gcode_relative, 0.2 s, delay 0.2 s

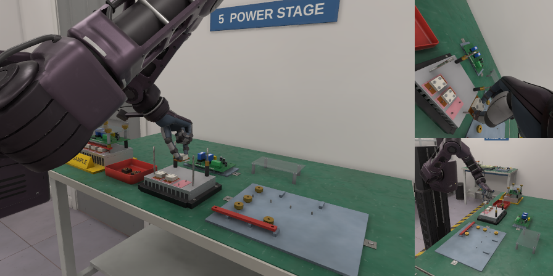R 436 -57 123, 0 -37 -93, 100 1 0, 9, tips 13 24 104, 13 54 105, 6 37 53, -9 36 47, -18 35 43. Base. Camera -59 -476 324, 80 55 -24, 57 -82 2

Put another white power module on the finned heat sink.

G91 G1 X0.3 Y0.2 Z-15.8 A0.0 B0.0 C0.0 S0.0
